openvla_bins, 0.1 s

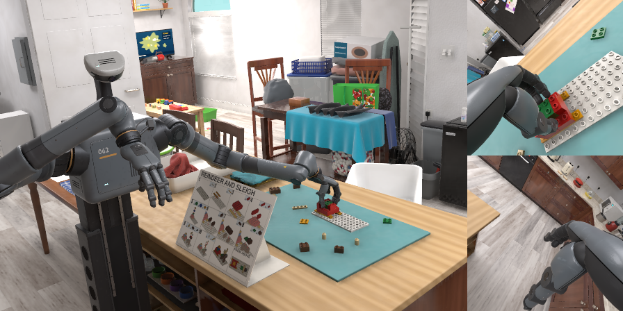R -209 97 1259, 8 95 30, 63 19 -76, 96, tips 17 -13 122, 29 106 123, 6 107 125, -18 107 121. L 385 190 1962, 7 95 30, -86 21 -47, 40, tips 16 -18 123, 26 -75 124, 6 -75 125, -13 -41 63. Base. Camera 862, -8 -95 -30

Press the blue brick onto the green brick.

128 128 128 128 128 128 255 128 128 128 128 128 128 128 128 128 128 128 128 128 128 128 128 128 128 107 128 128 128 128 128 128 128 128 128 128 128 128 128 128 128
